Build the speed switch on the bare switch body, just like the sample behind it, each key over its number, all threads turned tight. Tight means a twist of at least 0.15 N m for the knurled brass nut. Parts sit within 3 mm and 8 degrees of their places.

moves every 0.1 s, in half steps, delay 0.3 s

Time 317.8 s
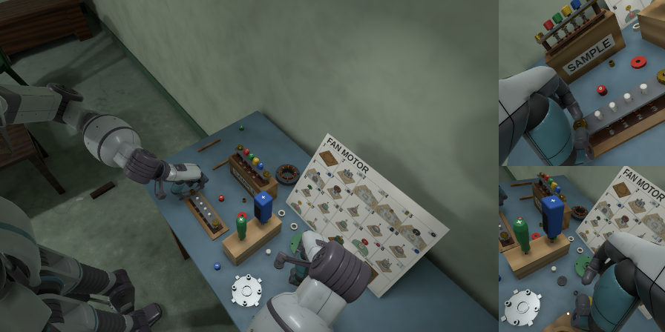C552 R527699326470595490533520592008t524538633i526578636m509554592e464689235 L447737409500600500419500441006t525462633i527426635m509444587e336683468

Lt496491498i504508497
Lt497491498i503508497
Lt499491498
Lt496498500i502501500
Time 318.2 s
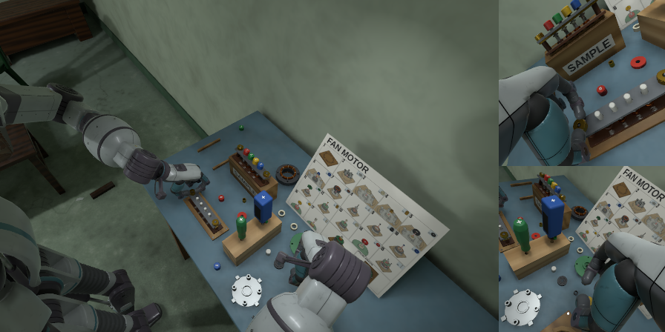C552 R527699326470595490533520592008t524538633i526578636m509554592e464689235 L447737409500600500419500441005t519461633i533427635m509444587e336683468

Lt496501500i503497500
Lt497502500
L502502501t501504500i499495500
Lt508505500i493494500
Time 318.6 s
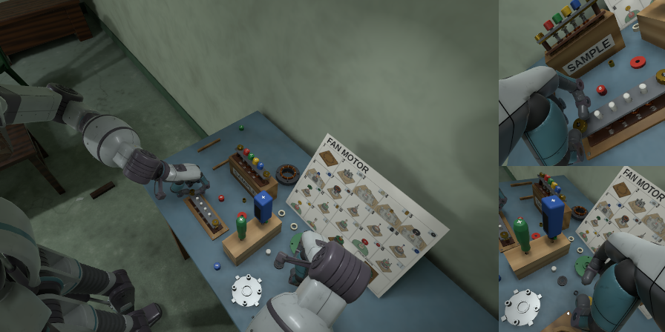C552 R527699326470595490533520592008t524538633i526578636m509554592e464689235 L447737409500600500419500442000t513458633i538431635m509444587e336683468

Lt513505500i488494500
Lt513503500i488496500
Lt508500500i493501500
Lt504496499i498505499
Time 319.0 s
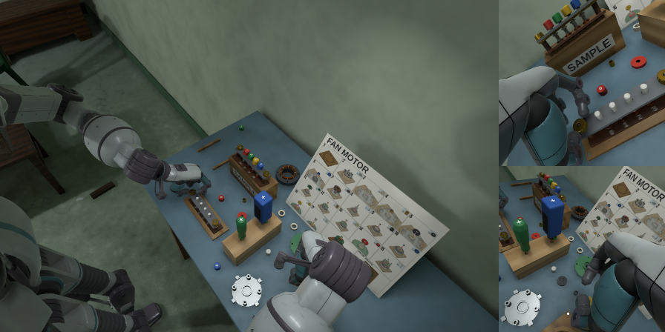C552 R527699326470595490533520592008t524538633i526578636m509554592e464689235 L447737409500600500419500441007t513461633i538425635m509444587e336683468

Lt501493498i501508498
Li501508498
Lt499494499
Lt498494498i502506498
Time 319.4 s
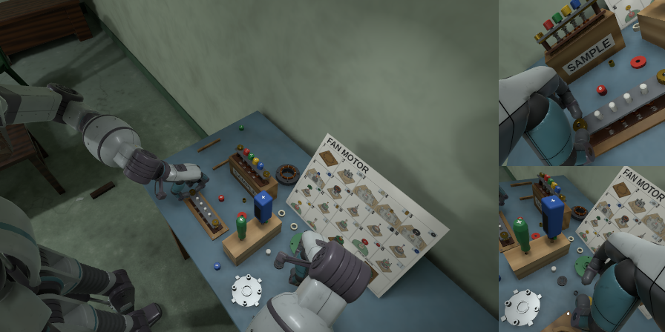C552 R527699326470595490533520592008t524538633i526578636m509554592e464689235 L447737409500600500419500441008t526463633i527425635m509444587e336683468

Lt496493498i503506498
Lt496493498i505507498
Lt495492498i505508498
Lt495491498i504508498
Lt496490498i503508497
